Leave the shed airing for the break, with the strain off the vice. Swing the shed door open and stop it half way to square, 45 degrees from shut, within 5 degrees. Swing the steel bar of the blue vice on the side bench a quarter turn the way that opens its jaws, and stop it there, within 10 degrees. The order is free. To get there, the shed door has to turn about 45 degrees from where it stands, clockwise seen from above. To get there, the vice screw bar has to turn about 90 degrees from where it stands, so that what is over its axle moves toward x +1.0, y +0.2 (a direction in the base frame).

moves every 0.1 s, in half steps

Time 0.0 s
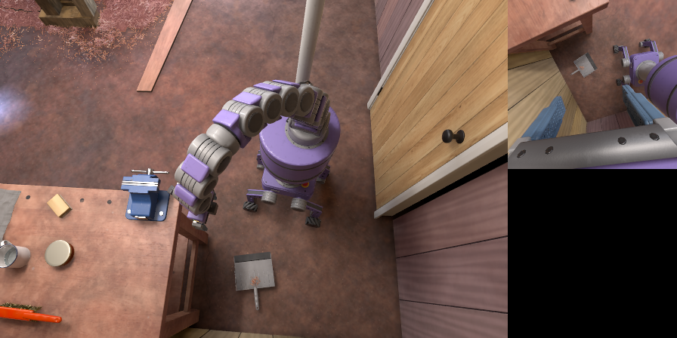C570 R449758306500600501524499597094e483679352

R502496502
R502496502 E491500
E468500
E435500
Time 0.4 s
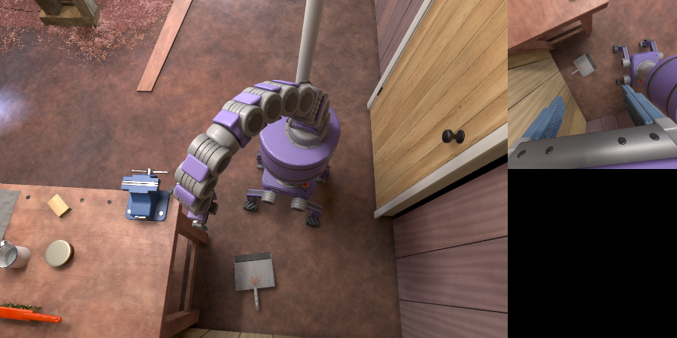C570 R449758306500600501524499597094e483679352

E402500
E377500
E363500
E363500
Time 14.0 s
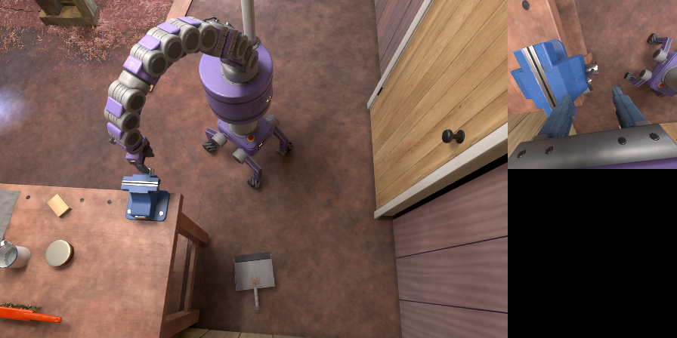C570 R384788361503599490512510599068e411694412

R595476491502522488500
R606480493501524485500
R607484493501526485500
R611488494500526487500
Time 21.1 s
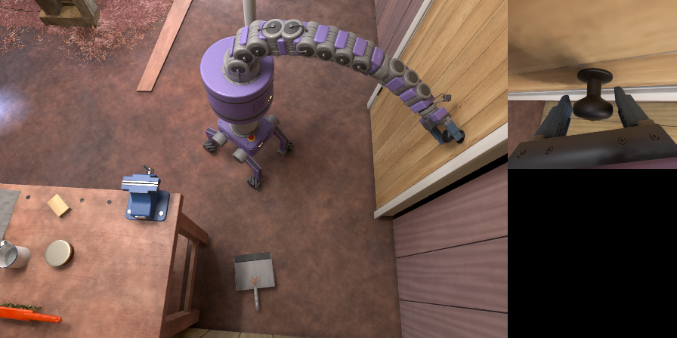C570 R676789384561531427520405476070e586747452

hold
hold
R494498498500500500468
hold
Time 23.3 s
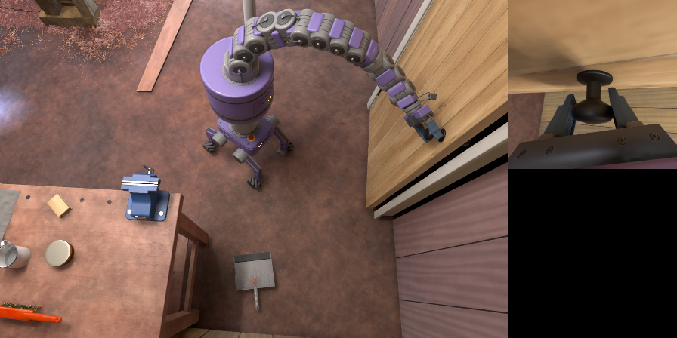C570 R660789386554529421517404476053e578735455

R412500519504514501500
R405500526506516500500
R400500530506518500500
R400500535506518500500
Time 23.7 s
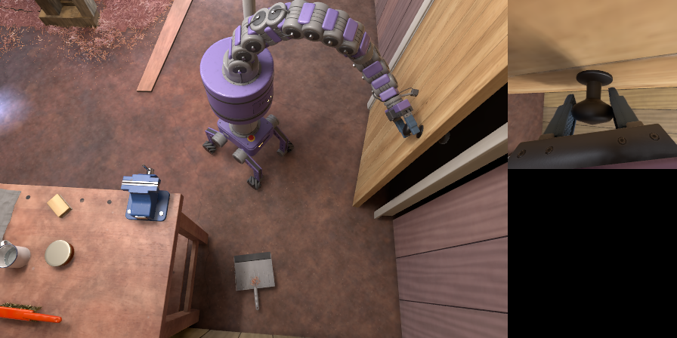C570 R640789391546528416514404475053e570726458

R399500538506518500500
R402500542506518500500
R402500543506518500500
R402500548508520501500
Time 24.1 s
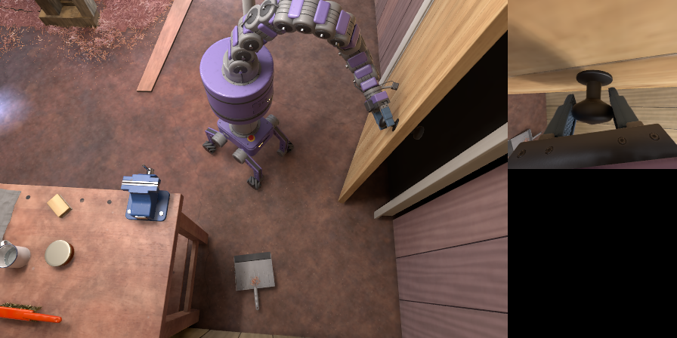C570 R617789399535528411511404474053e561720462

R403500552508520501500
R406500555508518501500
R407500560508518501500
R408500562508520501500
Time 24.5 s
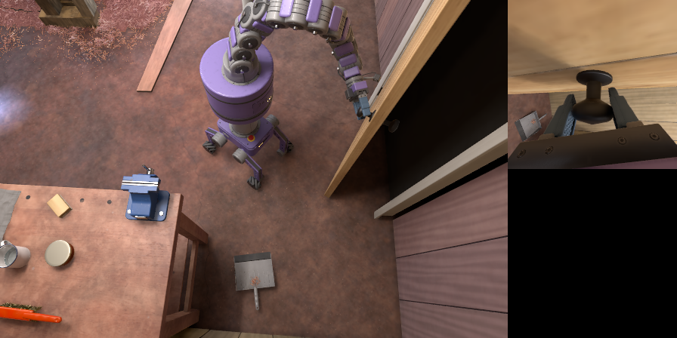C570 R593788412521528406507404473053e554718466

R411500566508518501500e478484529
R414500569508518501500e489476553
R413500573508518501500e493472573
R416498576508518501500e493472584
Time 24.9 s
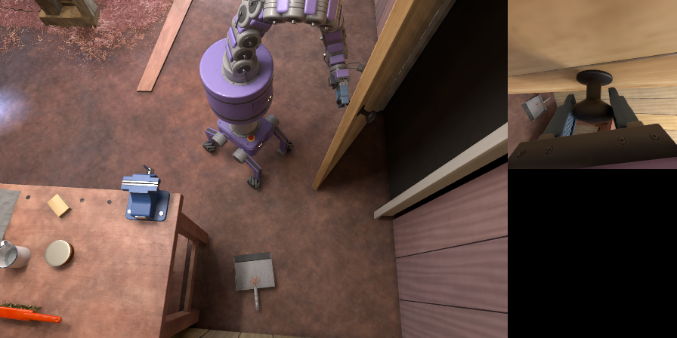C570 R576788425510528405503404472053e551715478

R420498577506518500500e493474592
R427498575506518500500e489478578
R435498569506516500500e487484565
R449498559506512500500e486486554
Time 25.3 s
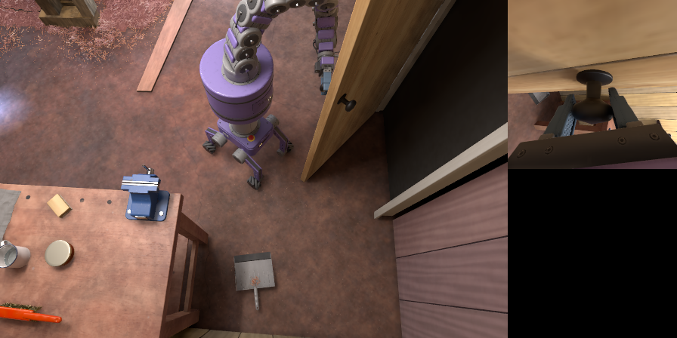C570 R559788440498529404499404471053e550713496

R461496548506510500500e488486536
R474496534
R484496522506504500500
R492496512
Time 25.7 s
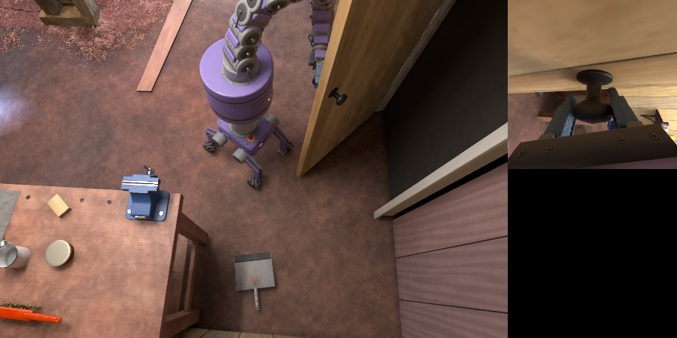C570 R552788449492529405498404471053e549712502

hold
R499496504504500499500
hold
R497498501500500500500
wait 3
R497498501500500500521
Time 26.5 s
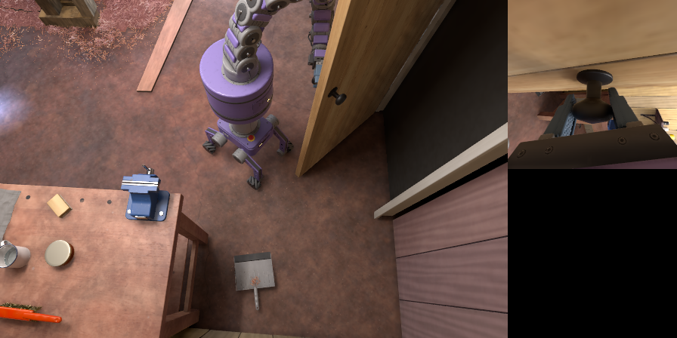C570 R551788450491529405498404471053e549712502

hold
hold
hold
hold
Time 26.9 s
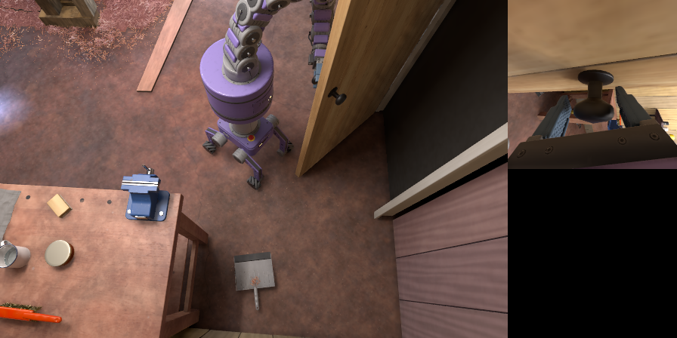C570 R552788450491529405498404471074e549712503

hold
hold
R492494510503500499500
R488488523504500499500e487484519
R480482542e481480546
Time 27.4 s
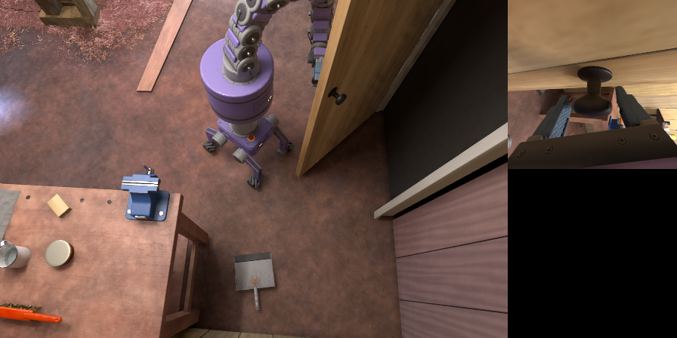C570 R551788452491530405497405470074e547710504

R476480555e478484556
R474484553e482490542
R480488536e486492535
R490492518e493496527
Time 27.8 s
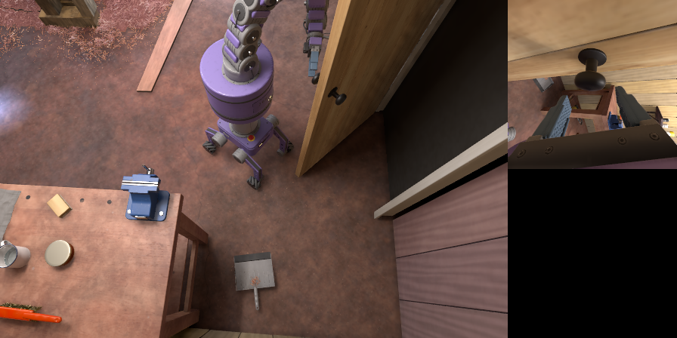C570 R546784463492531405497405469074e543707514

Re498500512
hold
R496498499
hold
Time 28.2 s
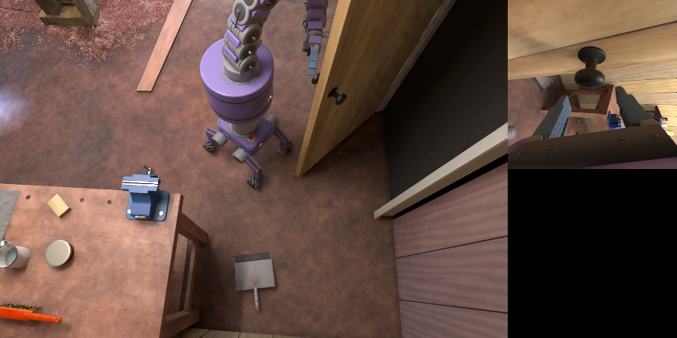C570 R546784464491531405498405469074e542707515

hold
hold
R497500501
hold
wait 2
